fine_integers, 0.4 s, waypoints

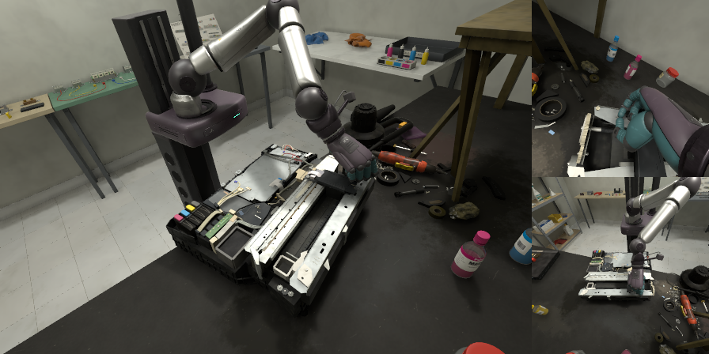R 623 62 110, 9 22 -97, 97 -26 3, 0, tips 18 38 107, 19 54 109, 7 44 70, -10 40 62, -21 40 56. Base. Camera 804 -498 583, -53 57 -63, 78 61 -11
62297,6206,10998,-23794,-18331,-3192,0,1796,3845,10656,1950,5410,10854,650,4363,7026,-977,4030,6240,-2142,3950,5616,0,0,0

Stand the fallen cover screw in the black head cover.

62249,5588,12494,-25035,-19075,-762,47,1821,3992,10529,1953,5105,10805,651,4363,7014,-982,4035,6224,-2108,3923,5662,31,29,1
